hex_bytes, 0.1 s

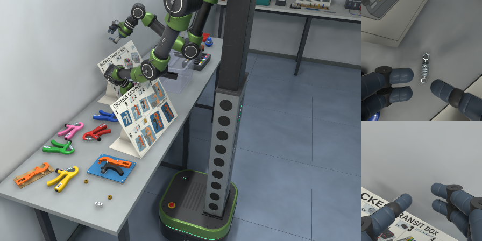R -377 624 1729, -75 45 48, 0 -72 69, 24, tips 0 -21 146, 12 20 147, -12 20 147. L -275 998 1575, 5 100 1, 98 -5 18, 19, tips 0 18 130, 12 -17 131, -12 -17 130. Base. Camera 1035, 1 57 82, 100 -3 0

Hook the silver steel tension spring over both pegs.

800800800800800800CFA800800800800800800800800800800800800800800800DA8800800800800800800800800800800800800
